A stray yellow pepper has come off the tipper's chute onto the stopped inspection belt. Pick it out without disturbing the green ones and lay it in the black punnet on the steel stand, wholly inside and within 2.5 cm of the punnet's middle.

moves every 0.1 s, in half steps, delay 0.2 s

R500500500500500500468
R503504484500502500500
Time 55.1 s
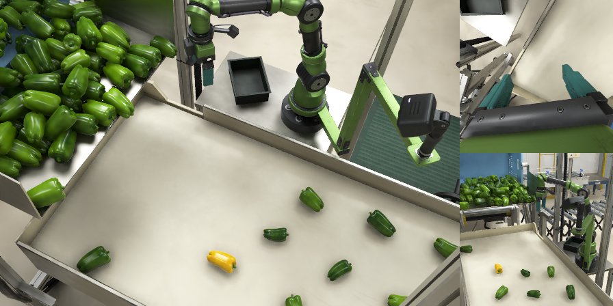C557 R490776498500600500532500405094e562736523

R507512459497504499500
R511524432497508499500
R514532410496514499500
R516536396493516498500
R517536394493518498500
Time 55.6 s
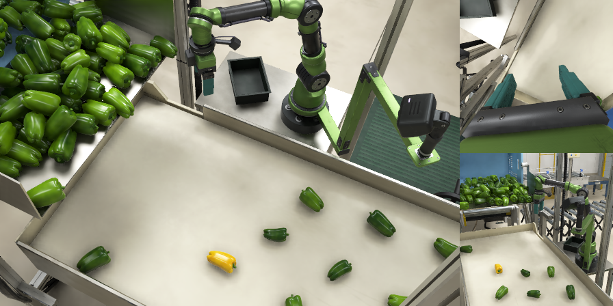C557 R492779488501600499528499404074e561737521

R517538394493520498500
R516542396492522496500
R516544396490522497500
R516544396491522499500
R516546396491524499500
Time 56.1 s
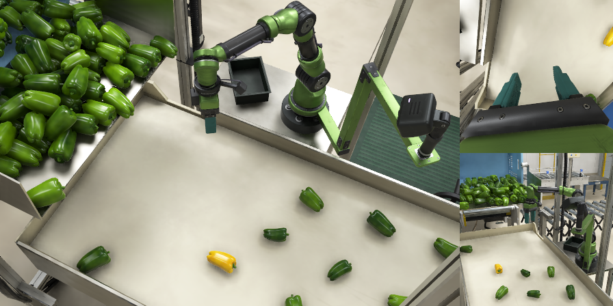C557 R496790460502600492510492401062e556739513

R516548398490524497500
R514548399490524497500
R514548399490524497500
R514550399490524497500
R513550400491522499500
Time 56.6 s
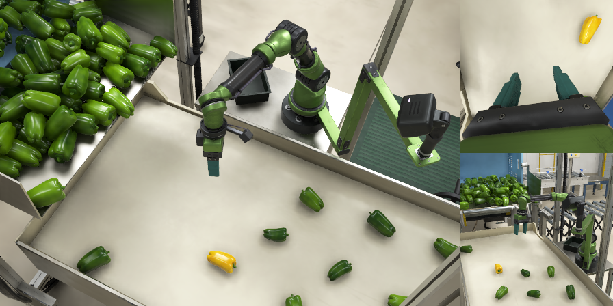C557 R501803432502599484488485402062e550745502

R513550400493522498500
R513552400493522498500
R511554402493520498500
R511554402493518498500
R511554407493514498500
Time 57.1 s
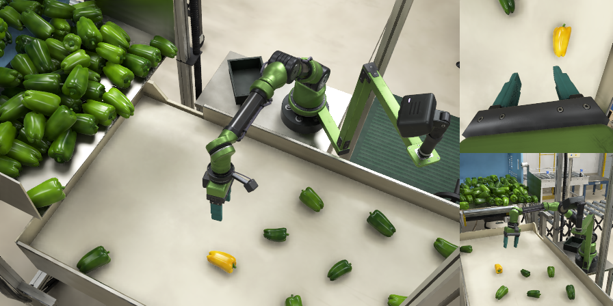C557 R505817405501598478468479408062e546757485

R510552416494510500500
R505546437496508501500
R502536459
R498522477
hold
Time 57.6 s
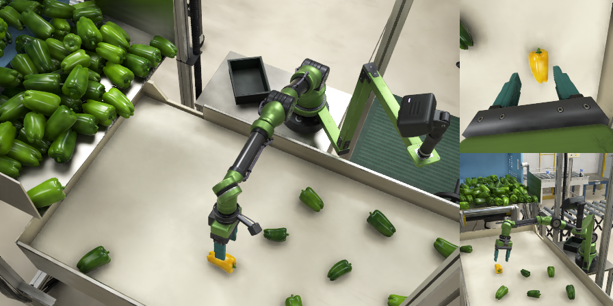C557 R508830384499597474458476412062e545777468

R499502498
hold
R500500500500500500495
R499508498
R498522494
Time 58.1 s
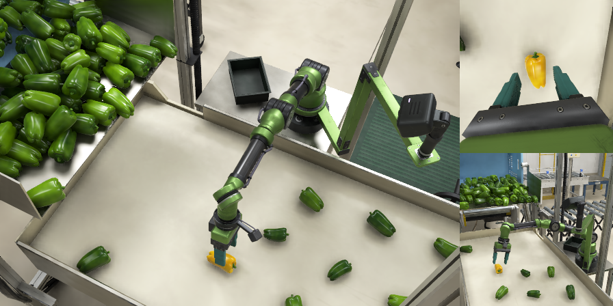C557 R508832382499597474458476412062e544782465

R500536489500500500495
R500544487500498500495
R500542487500498500495
R498530490500500500496
R500518494
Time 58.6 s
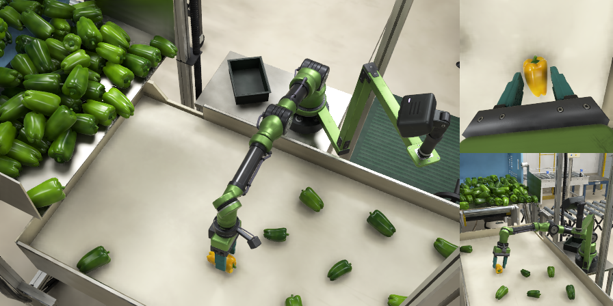C557 R508840379499597474459476412050e544787464

hold
hold
R500500500500500500495
hold
R500500500500500500495
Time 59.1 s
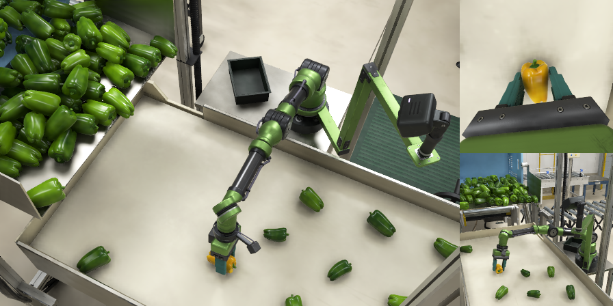C557 R508843378499597474459476412045e544791462

hold
R501500502500500500495
hold
R500500500
hold
